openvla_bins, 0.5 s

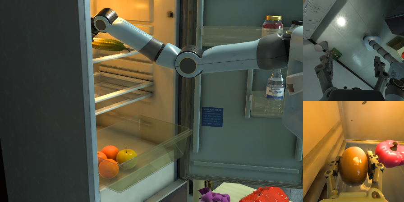R -336 -223 1437, -79 22 57, 52 -26 81, 70. L 209 -18 328, 1 95 30, -10 -29 95, 104. Camera 700, 0 -96 -30

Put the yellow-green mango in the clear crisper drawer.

133 126 124 128 128 128 164 128 128 128 128 128 128 255
